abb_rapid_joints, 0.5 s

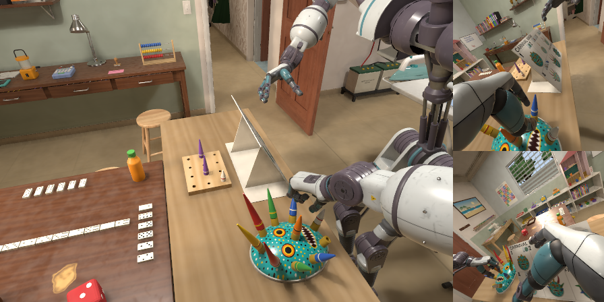R joints 52 108 -77 137 -147 -21 -76, 382 -282 1077, -1 91 -42, 100 2 1, 119, tips 21 -14 152, 30 130 154, 6 130 154. L joints 98 70 -114 132 63 -27 18, 451 147 914, -9 -15 -98, -59 81 -7, 19, tips 22 -31 153, 23 -85 155, 9 -54 93. Torso joints 524. Base. Camera 763 662 1541, -12 -79 -60, -98 18 -4
T_ROB_R: MoveAbsJ [52.2,107.7,-77.4,136.5,-147.2,-21.5,-76.3], vmax, fine, tool0;
T_ROB_R: g_MoveTo 119.0;
T_ROB_R: Set_thumb [21.4,-13.5,151.9];
T_ROB_R: Set_index [29.9,129.7,153.6];
T_ROB_R: Set_middle [5.8,130.3,154.5];
T_ROB_L: MoveAbsJ [98.2,69.6,-113.8,131.5,63.2,-27.1,18.0], vmax, fine, tool0;
T_ROB_L: g_MoveTo 18.6;
T_ROB_L: Set_thumb [21.7,-30.9,152.9];
T_ROB_L: Set_index [22.6,-85.4,154.6];
T_ROB_L: Set_middle [8.8,-54.3,92.9];
Set_torso [523.9];
Set_base [0.0,0.0,0.0];

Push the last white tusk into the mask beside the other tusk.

T_ROB_R: MoveAbsJ [52.1,107.6,-77.4,136.4,-147.3,-21.5,-76.2], vmax, fine, tool0;
T_ROB_R: Set_thumb [21.3,-13.4,152.0];
T_ROB_R: Set_index [30.0,129.5,153.6];
T_ROB_R: Set_middle [5.7,130.2,154.5];
T_ROB_L: MoveAbsJ [98.6,55.7,-104.1,113.9,111.2,-35.8,-25.2], vmax, fine, tool0;
T_ROB_L: g_MoveTo 18.3;
T_ROB_L: Set_thumb [21.7,-31.0,152.9];
T_ROB_L: Set_index [22.7,-85.5,154.6];
T_ROB_L: Set_middle [8.7,-53.9,92.7];
Set_base [0.1,0.0,0.0];
